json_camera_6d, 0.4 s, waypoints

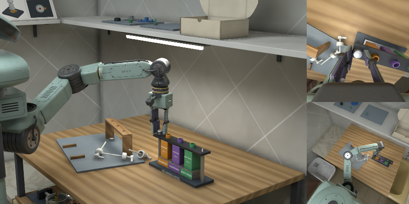R 27 107 1841, 0 97 24, 82 14 -56, 32. Base. Camera 704, 0 -97 -24
{"arm": {"position": [0.027, 0.107, 1.841], "rotation": [0.577, -0.198, 0.792, 0.817, 0.142, -0.559], "gripper": 0.032}, "base": [0.000, 0.000, 0.000]}

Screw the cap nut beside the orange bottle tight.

{"arm": {"position": [0.027, 0.107, 1.841], "rotation": [-0.061, -0.243, 0.968, 0.998, -0.014, 0.060], "gripper": 0.014}, "base": [0.000, 0.000, 0.000]}
